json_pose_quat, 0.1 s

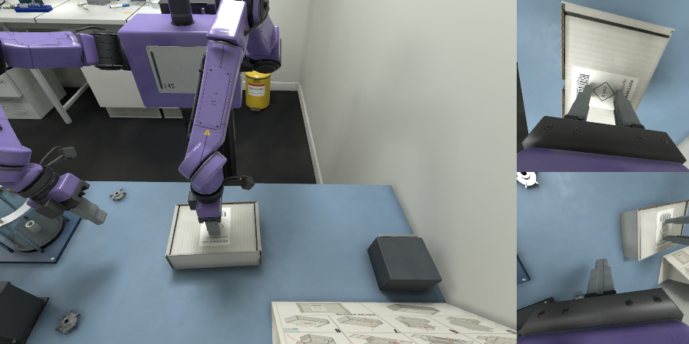R 554 -149 152, -2 42 -91, -5 90 42, 0. L 535 112 98, 0 0 -100, 100 6 0, 42. Base. Camera 876 211 655, -68 2 -73, 1 100 2
{"right": {"position": [0.554, -0.149, 0.152], "rotation": [0.006, 0.029, -0.976, -0.216], "gripper": 0.000}, "left": {"position": [0.535, 0.112, 0.098], "rotation": [0.002, 0.686, 0.727, 0.000], "gripper": 0.042}, "base": [0.000, 0.000, 0.000]}

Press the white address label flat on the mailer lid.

{"left": {"position": [0.535, 0.112, 0.089], "rotation": [0.002, 0.687, 0.727, 0.001]}, "base": [0.000, 0.000, 0.001]}
